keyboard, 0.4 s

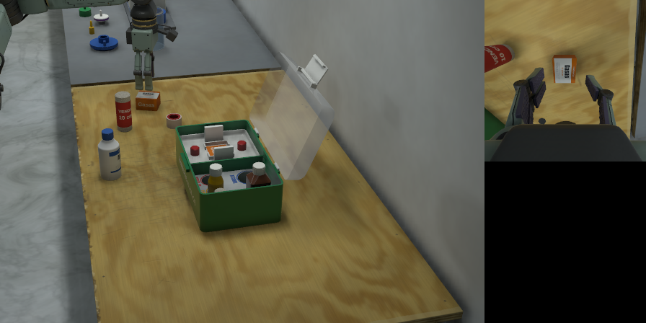R -238 798 1760, 0 100 0, 10 0 100, 73. Base. Camera 883, 1 51 86, 100 -2 0

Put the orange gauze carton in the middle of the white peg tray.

> f36 s1 x15
